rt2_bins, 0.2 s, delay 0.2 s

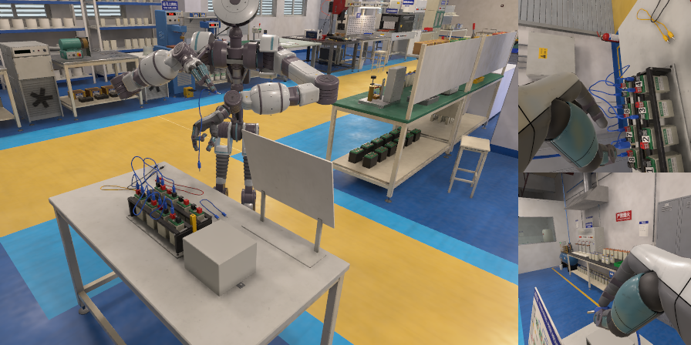R 718 11 593, 34 64 -69, 91 -5 40, 0, tips 22 42 153, 24 70 156, 9 55 80. L 668 -46 321, 73 3 -68, -3 100 1, 17, tips 21 -32 153, 23 -84 155, 9 -54 93. Base. Camera 2100 315 920, -90 -7 -44, -9 100 3

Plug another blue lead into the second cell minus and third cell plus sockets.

0 128 128 128 128 128 128 255 128 128 128 128 128 128 128 128 128 141 128 120 128 129 128 219 128 128 128 128 128 128 128 128 128 128 128 128
